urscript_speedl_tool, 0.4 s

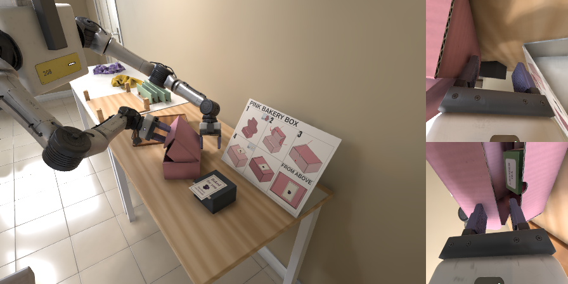R -202 530 903, 89 45 2, -45 89 -2, 46. L -10 601 918, 2 79 -62, 100 0 3, 66. Base. Camera 1449, 0 53 85, 100 0 0

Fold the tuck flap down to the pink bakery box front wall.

speedl(in_tool([0.000, 0.026, 0.008, -0.28, -0.01, 0.01]), a=5) # right
rq_move(106) # right
speedl(in_tool([0.000, 0.000, 0.000, 0.00, 0.00, 0.00]), a=5) # left
rq_move(75) # left
set_base([0.000, 0.000, 0.000])
